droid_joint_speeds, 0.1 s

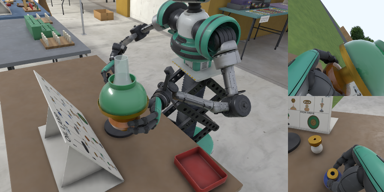R joints 45 53 -55 118 51 -43 59, 480 -45 54, -10 58 -81, 98 17 0, 16, tips 15 25 124, 15 67 126, 6 45 63, -10 43 56, -22 42 51. L joints 3 37 9 121 147 53 -23, 563 456 243, 100 0 5, 0 -100 4, 80, tips 13 3 125, 23 -91 126, 5 -93 125, -8 -30 77, -22 -42 51. Torso joints 202. Base. Camera 712 898 618, -34 -76 -55, -92 38 5

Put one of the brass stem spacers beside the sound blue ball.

[0.12, 0.23, 0.13, 0.12, 0.37, -0.07, -0.13, 0.68, 0.000, -0.054, 0.000, 0.000, 0.047, 0.001, 0.000, 0.000, 0.030, 0.000, 0.000, 0.000, -0.010, 0.010, 0.000, 0.00, 0.00, 0.00, 0.00, 0.00, 0.00, 0.00, 0.32, 0.000, 0.000, 0.000, 0.000, 0.000, 0.000, 0.000, 0.000, 0.000, 0.000, 0.000, 0.000, 0.000, 0.000, 0.000, 0.000, 0.000, 0.000, 0.00]
